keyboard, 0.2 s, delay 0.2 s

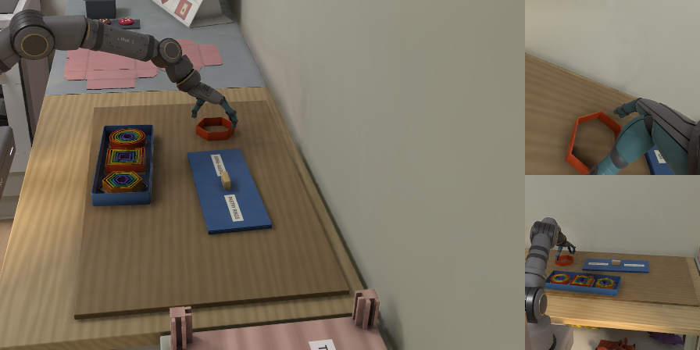R -99 748 1574, 7 98 19, 95 0 -32, 81, tips 13 -18 100, 18 93 103, 3 96 101. Base. Camera 1661, 2 50 87, 100 -3 0

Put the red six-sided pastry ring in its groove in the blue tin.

> f4 w1
